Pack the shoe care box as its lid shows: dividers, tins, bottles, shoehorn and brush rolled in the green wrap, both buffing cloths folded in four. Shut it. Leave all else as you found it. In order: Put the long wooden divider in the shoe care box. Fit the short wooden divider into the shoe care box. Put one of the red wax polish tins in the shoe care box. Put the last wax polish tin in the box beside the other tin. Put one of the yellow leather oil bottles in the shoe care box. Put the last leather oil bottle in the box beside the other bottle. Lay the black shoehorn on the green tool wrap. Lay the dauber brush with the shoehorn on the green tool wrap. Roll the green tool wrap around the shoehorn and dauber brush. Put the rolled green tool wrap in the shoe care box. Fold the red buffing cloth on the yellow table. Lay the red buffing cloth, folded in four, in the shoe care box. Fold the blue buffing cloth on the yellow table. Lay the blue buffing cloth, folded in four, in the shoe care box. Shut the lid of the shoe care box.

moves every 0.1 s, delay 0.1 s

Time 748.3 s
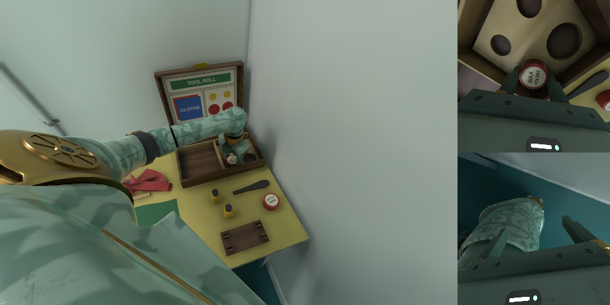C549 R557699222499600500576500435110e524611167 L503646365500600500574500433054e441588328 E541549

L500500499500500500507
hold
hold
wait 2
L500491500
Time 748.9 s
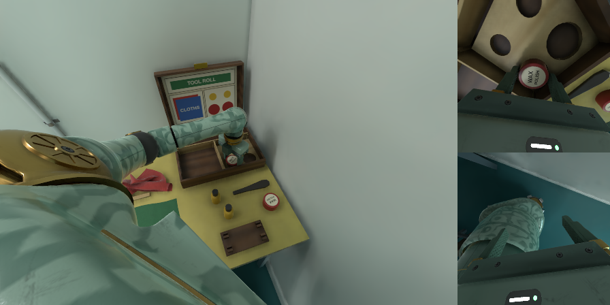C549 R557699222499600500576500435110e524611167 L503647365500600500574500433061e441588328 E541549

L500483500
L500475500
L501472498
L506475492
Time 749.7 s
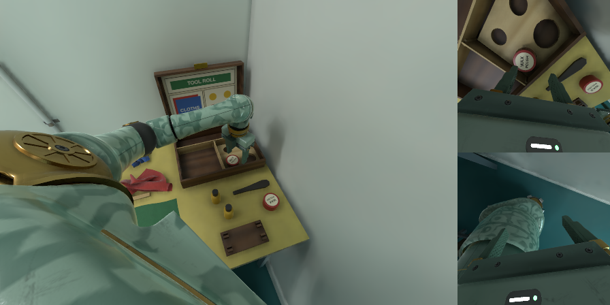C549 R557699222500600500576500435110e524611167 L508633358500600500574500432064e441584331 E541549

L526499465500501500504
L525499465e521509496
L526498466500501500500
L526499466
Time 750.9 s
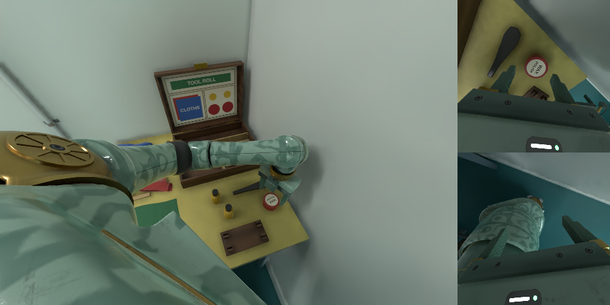C549 R557699222499600500576500435110e524611167 L536639323499600500572500430072e465593324 E541549

hold
hold
L501507499500500499500
L501514498500500499496
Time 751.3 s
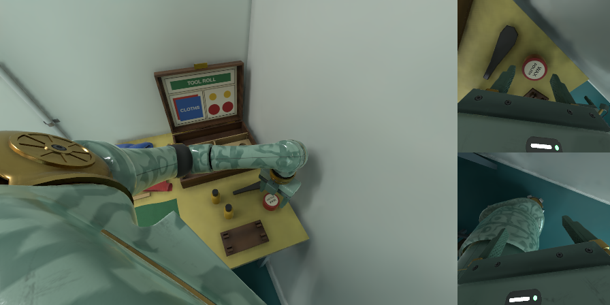C549 R557699222499600500576500435110e524611167 L537641322500600500572500430072e465594323 E541549

L501517498
L501516499
L500510499
hold
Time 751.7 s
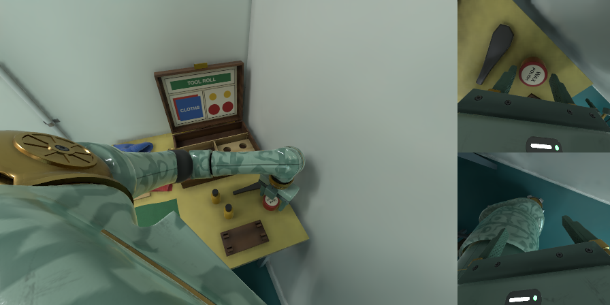C549 R557699222499600500576500435110e524611167 L537647322500600500572500430068e464597320 E541549

hold
hold
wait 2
L500500500500500500494
hold
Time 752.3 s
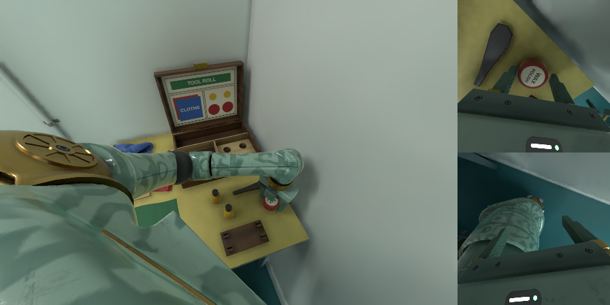C549 R557699222499600500576500435110e524611167 L537648321500600500572500430068e464597320 E541549

L500499500500500500494
hold
L500500500500500500494
hold
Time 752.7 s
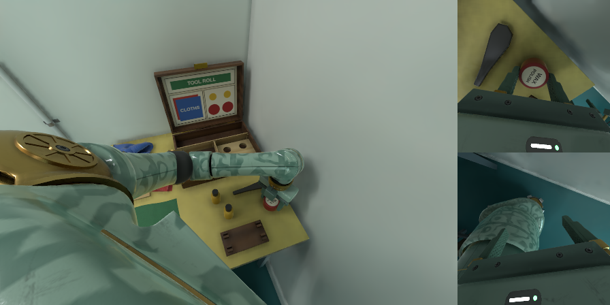C549 R557699222499600500576500435110e524611167 L537648322500600500572500430056e464597320 E541549

hold
hold
L500500500500500500494
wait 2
L500492500
L500483500
L500475500
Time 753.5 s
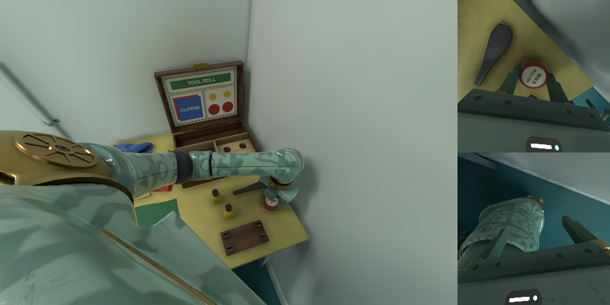C549 R557699222499600500576500435110e524611167 L537647322500600500572500430054e464597320 E541549

L500471500
L499470502500500500500
L498473507e500488511
L494481518e496491509
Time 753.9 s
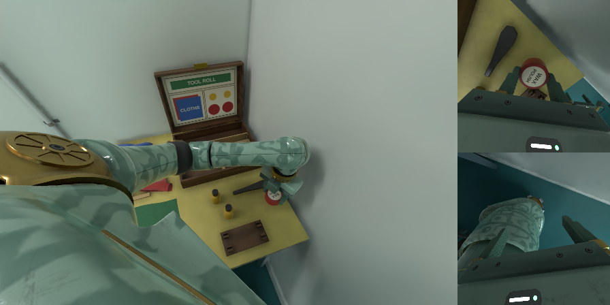C549 R557699222499600500576500435110e524611167 L537636322501600500572500430054e465592325 E541549

L491490528
L489496535
L487499538
L486499540
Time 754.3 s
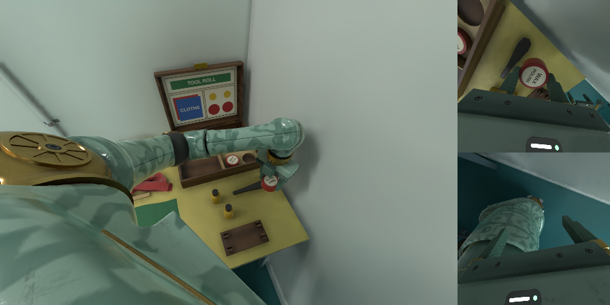C549 R557699222499600500576500435110e524611167 L534630332501600500572499430054e462588329 E541549

L487499541
L487499541
L487500540e496497502
L487499540
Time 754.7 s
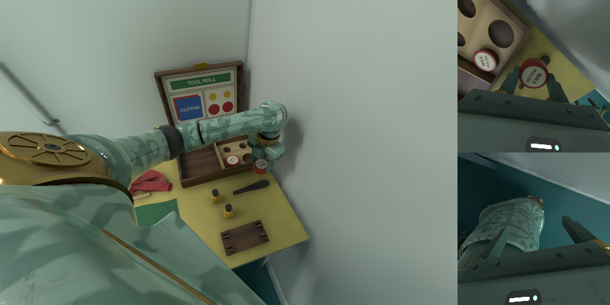C549 R557699222499600500576500435110e524611167 L528630349500600499572499430054e458585331 E541549

L487500539
L488503535
L491507528
L494514517
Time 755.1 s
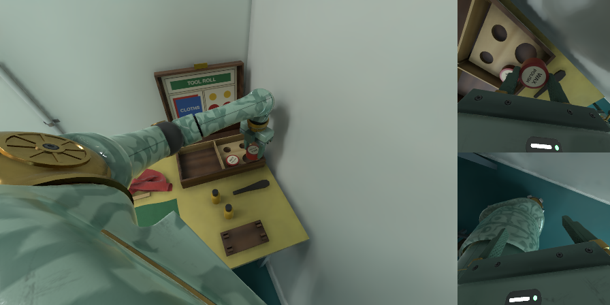C549 R557699222499600500576500435110e525611167 L522631366501600499572499430054e458584333 E541549

L498519508
L499518502
L500513500501500500500
L500507499
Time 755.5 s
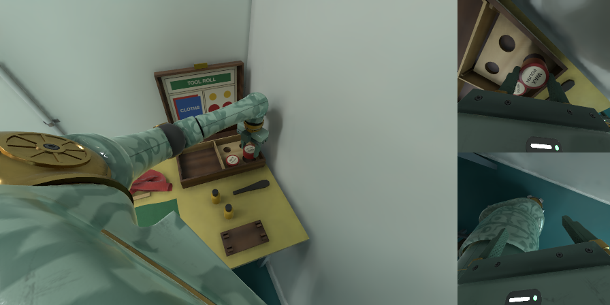C549 R557699222499600500576500435110e524611167 L520638371500600499572499430054e459585332 E541549

hold
hold
hold
L500500500
L501502499
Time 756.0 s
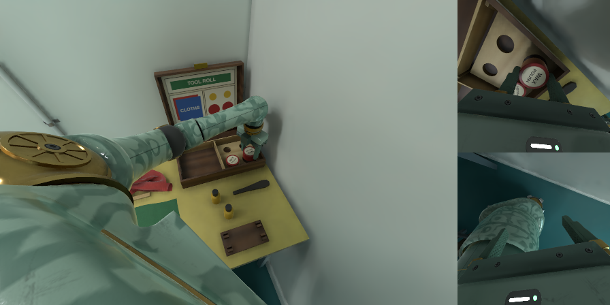C549 R557699222499600500576500435110e525611167 L520640371500600500572500430054e459586331 E541549

L501503499
L500503499
L500503500
L500503499
